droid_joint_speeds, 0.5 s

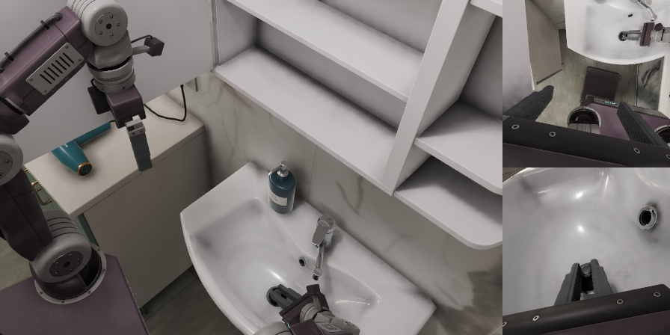R joints -3 97 45 63 66 43, 496 46 754, -10 81 -58, 99 13 0, 18. L joints 10 -10 77 0 113 -10, 261 225 1301, 0 0 -100, 0 -100 0, 110. Torso joints 680. Camera 169 -395 1938, 31 56 -77, 88 -48 0

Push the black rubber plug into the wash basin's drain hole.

[0.00, 0.17, -0.26, -0.04, 0.04, 0.09, 1.00, 0.00, 0.02, -0.02, 0.00, 0.00, 0.00, 0.00, -0.001]
